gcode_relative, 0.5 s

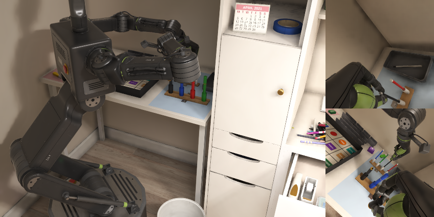R 372 -113 199, -1 0 -100, 71 70 0, 7, tips 15 35 124, 24 57 125, 6 57 125, -10 43 56, -22 42 51. L 603 59 131, 0 -1 -100, -100 0 0, 0, tips 15 -39 125, 16 -56 126, 6 -44 74, -10 -40 66, -22 -39 59. Base. Camera -402 -1419 1006, 41 73 -55, 87 -49 0

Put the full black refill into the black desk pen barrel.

T1 G91 G1 X0.0 Y0.0 Z0.0 A0.0 B0.0 C0.0 S0.0
T2 G91 G1 X-8.3 Y-3.2 Z95.2 A0.1 B0.0 C-5.0 S0.2
T2 M100 (thumb) 0.2 -3.4 -0.5
T2 M100 (index) 0.6 3.8 -0.4
T2 M100 (middle) 0.1 0.0 -4.7
T2 M100 (ring) 0.2 -0.4 -4.2
T2 M100 (little) 1.4 0.0 -3.3
